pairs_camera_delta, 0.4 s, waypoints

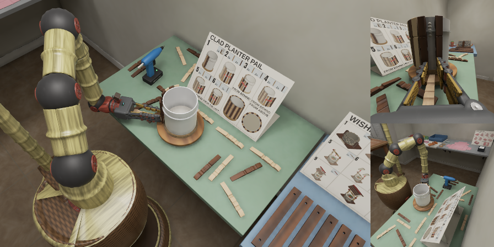R -121 -41 1144, 97 19 -13, -23 81 -54, 28. Base. Camera 1001, 0 -55 -83

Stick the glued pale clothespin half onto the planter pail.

position x=-42 y=-9 z=+4 rotation rx=+0.1 ry=+0.0 rz=+0.0 | base forward=+0 left=+0 turn_left=+0.0
